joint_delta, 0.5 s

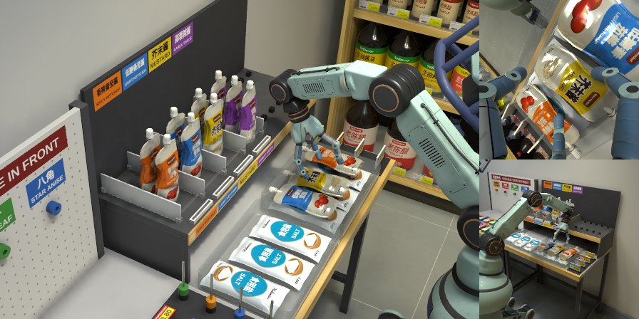R joints 15 35 72 -5 92 -16, 437 -154 110, -51 0 -86, 86 2 -51, 100, tips 0 -58 147, 50 29 147, -50 29 147. Torso joints 118. Base. Camera 9 1290 1214, 34 -72 -60, -89 -46 4

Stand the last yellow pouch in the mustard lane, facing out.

R498510506503487513501t500500500i500500500m500500500 B500500500
